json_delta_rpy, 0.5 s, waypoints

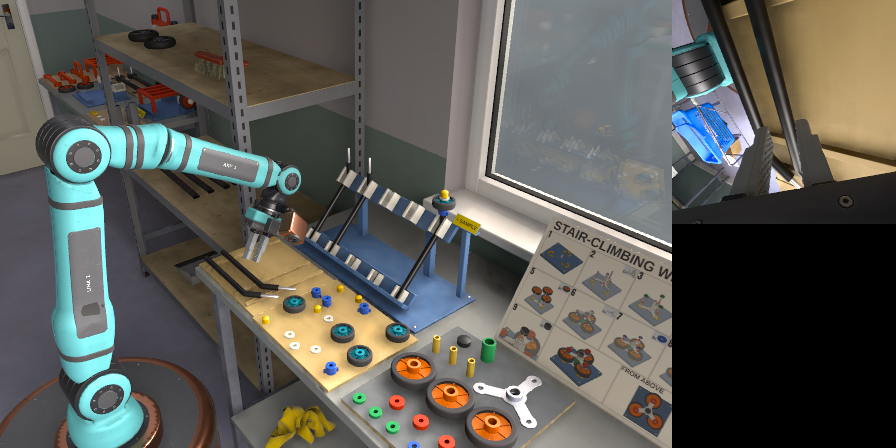R 142 450 63, 3 -59 -81, 15 80 -58, 22. Base. Camera 1237 -387 924, -60 63 -49, 74 68 -2

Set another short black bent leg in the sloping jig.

{"arm": {"position": {"x": 1.8, "y": -22.2, "z": -33.8}, "rotation": {"roll": -0.2, "pitch": 0.2, "yaw": 0.0}}, "base": {"forward": 0.2, "left": 0.1, "turn_left": 0.0}}
